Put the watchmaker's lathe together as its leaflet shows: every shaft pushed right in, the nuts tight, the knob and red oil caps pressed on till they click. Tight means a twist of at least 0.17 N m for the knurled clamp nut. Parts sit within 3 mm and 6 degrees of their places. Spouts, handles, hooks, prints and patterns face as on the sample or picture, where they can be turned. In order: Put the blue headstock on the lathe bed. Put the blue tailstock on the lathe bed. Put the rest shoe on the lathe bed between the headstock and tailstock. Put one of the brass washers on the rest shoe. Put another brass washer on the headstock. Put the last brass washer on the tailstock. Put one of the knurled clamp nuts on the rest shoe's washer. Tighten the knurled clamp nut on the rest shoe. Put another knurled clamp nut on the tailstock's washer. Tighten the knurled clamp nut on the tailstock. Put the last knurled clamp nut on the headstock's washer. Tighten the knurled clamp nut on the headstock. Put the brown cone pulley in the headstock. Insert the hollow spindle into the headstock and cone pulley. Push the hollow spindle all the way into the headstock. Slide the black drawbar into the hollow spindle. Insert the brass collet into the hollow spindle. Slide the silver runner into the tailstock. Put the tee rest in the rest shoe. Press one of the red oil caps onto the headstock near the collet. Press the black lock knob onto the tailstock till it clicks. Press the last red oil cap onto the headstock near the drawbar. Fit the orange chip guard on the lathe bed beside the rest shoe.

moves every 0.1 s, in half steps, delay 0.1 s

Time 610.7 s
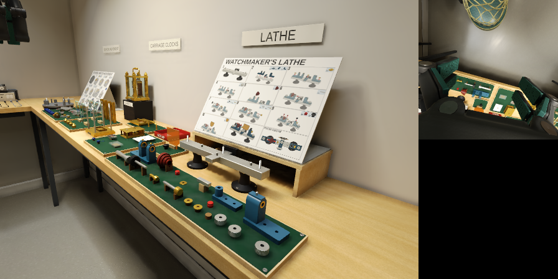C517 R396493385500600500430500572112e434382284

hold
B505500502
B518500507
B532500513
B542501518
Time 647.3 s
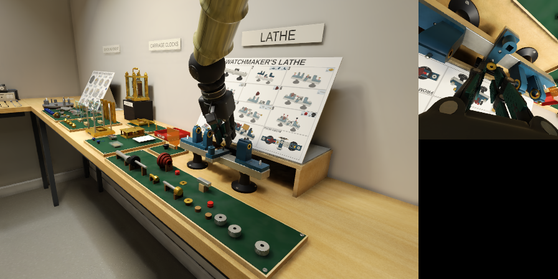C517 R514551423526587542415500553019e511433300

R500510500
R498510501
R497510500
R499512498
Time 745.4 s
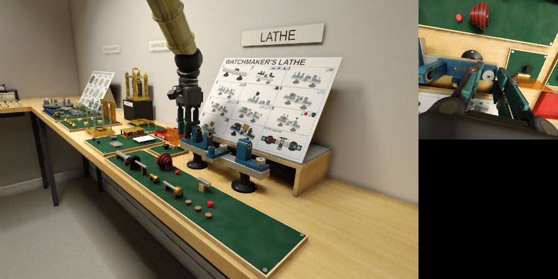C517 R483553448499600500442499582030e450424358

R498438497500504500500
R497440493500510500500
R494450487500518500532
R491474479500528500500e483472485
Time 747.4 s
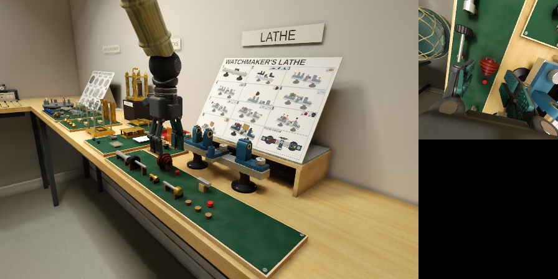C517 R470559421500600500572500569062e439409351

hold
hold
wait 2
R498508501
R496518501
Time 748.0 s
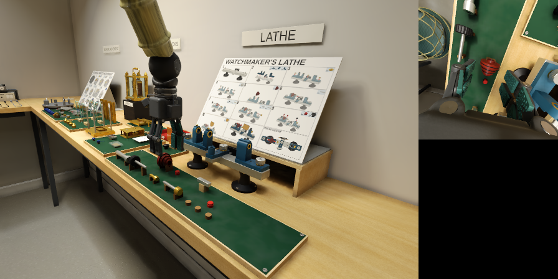C517 R470560421500600500572500569062e439409351

R497530500
R500536500
R500530500
R500518500
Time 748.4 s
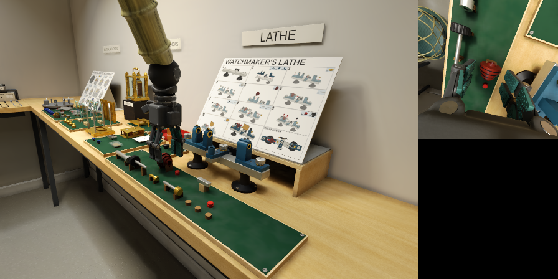C517 R469566421499600500572501569062e440413354

R500510500500500500500
R498506501
R500504500
hold
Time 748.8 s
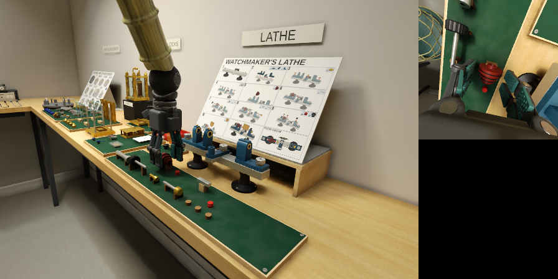C517 R469569421499600500572501569062e441415355

hold
R500498500500500500460
R500498500500500500460
R500500500500500500460
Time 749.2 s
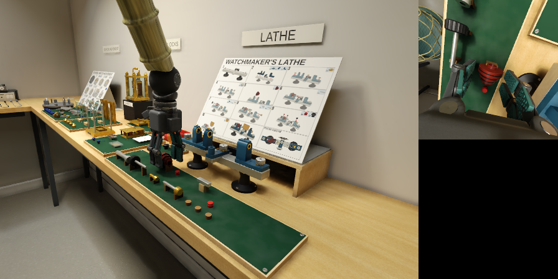C517 R469569421499600500572501569058e441415355

R497500500500500500490
R497498500500500500490
R500488500500500500490
R501474502
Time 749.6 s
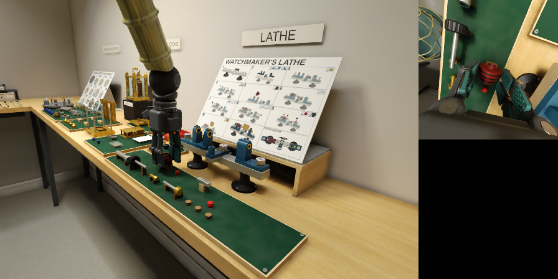C517 R469569421499600500572501569047e441415355

R508454504
R518438506497500500500e498472476
R534422517496500498500e515472470
R550418524495500497500e525478470
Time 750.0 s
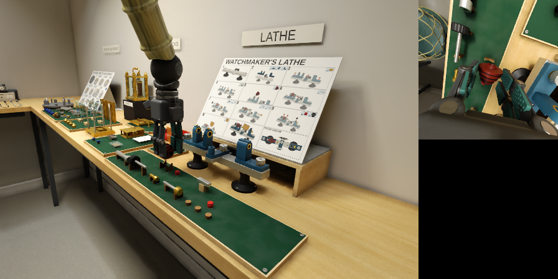C517 R471559422500600499572501569047e440410351

R559416529495500494500e518486478
R561422531495500494500e508492488
R558436531495500494500
R555456527495500497500
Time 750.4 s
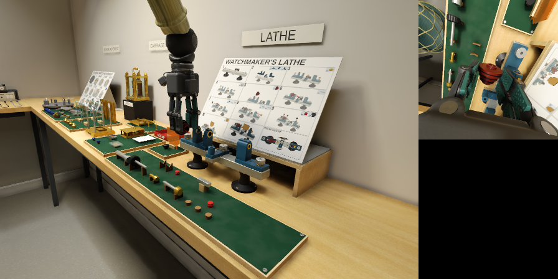C517 R484541428503600496572501569047e444406346

R549486523496500495500
R541506519498500497500
R523518512498500497500
R511520507
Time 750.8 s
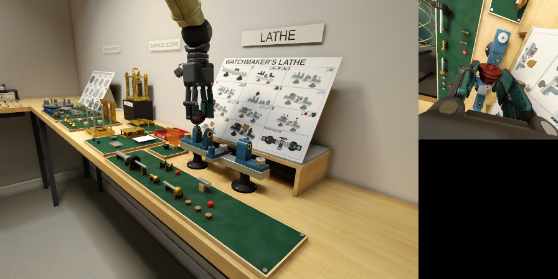C517 R495537433505600492572502569047e446411349

R502514503
R500506500
R500502500
hold
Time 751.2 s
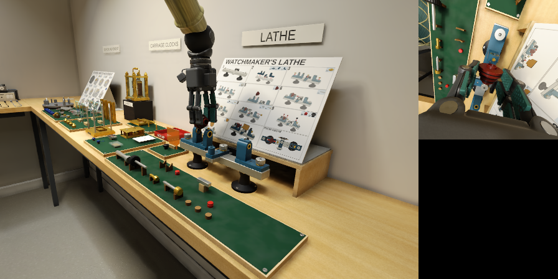C517 R496540434506599492572501569047e447413351

hold
hold
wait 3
R500502500
R502506499
